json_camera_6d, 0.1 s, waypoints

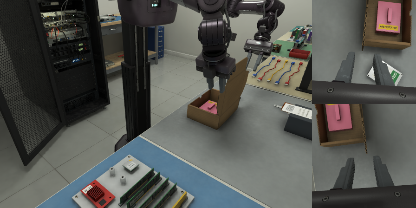R 205 -57 712, 25 65 72, 74 35 -58, 31. L 430 -167 956, -35 93 3, -78 -31 54, 30. Base. Camera 520, 0 -87 -50
{"right": {"position": [0.205, -0.057, 0.712], "rotation": [0.622, -0.677, 0.393, 0.740, 0.345, -0.577], "gripper": 0.031}, "left": {"position": [0.430, -0.167, 0.956], "rotation": [-0.514, -0.167, -0.841, -0.781, -0.313, 0.540], "gripper": 0.030}, "base": [0.000, 0.000, 0.000]}

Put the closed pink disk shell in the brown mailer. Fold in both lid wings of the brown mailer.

{"right": {"position": [0.207, -0.055, 0.705], "rotation": [0.603, -0.676, 0.423, 0.762, 0.330, -0.557], "gripper": 0.031}, "left": {"position": [0.431, -0.166, 0.952], "rotation": [-0.529, -0.150, -0.835, -0.773, -0.321, 0.547], "gripper": 0.030}, "base": [0.000, 0.000, 0.000]}
